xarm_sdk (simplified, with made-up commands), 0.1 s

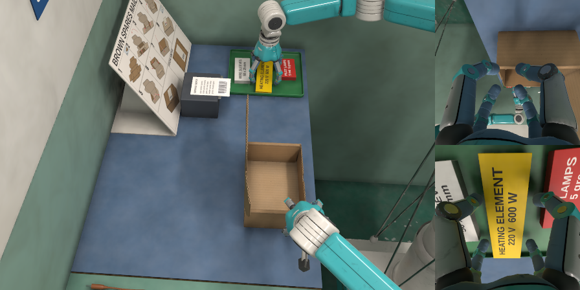R 573 -417 805, 1 0 -100, -68 73 0, 88, tips 0 -51 123, 51 0 123, 0 51 123, -51 0 123. L 493 153 884, -1 -64 -77, 71 53 -46, 34, tips 0 24 123, 24 0 123, 0 -23 123, -23 0 123. Base. Camera 641 736 1821, 5 -64 -77, -100 -7 0
right.set_servo_cartesian([572.8, -416.8, 804.6, -179.7, 0.3, -137.2])
right.set_gripper_position(594)
right.move_thumb(0.0, -50.6, 123.4)
right.move_index(50.7, 0.0, 123.2)
right.move_middle(0.0, 50.9, 123.2)
right.move_ring(-50.6, 0.0, 123.4)
left.set_servo_cartesian([493.0, 153.2, 884.1, -149.1, 26.8, 142.1])
left.set_gripper_position(226)
left.move_thumb(0.0, 23.8, 123.2)
left.move_index(23.7, 0.0, 123.2)
left.move_middle(0.0, -23.1, 123.2)
left.move_ring(-23.3, 0.0, 123.1)
base.move(0.0, 0.0, 0.0)

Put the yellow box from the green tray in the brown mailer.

right.set_servo_cartesian([572.8, -416.9, 797.3, -179.7, 0.4, -137.2])
right.set_gripper_position(583)
right.move_thumb(0.0, -48.7, 123.4)
right.move_index(48.8, 0.0, 123.2)
right.move_middle(0.0, 48.9, 123.2)
right.move_ring(-48.8, 0.0, 123.4)
left.set_servo_cartesian([493.2, 153.2, 884.0, -149.1, 26.8, 142.1])
left.move_thumb(0.0, 23.9, 123.2)
left.move_index(24.0, 0.0, 123.4)
left.move_middle(0.0, -23.5, 123.3)
left.move_ring(-23.6, 0.0, 123.2)
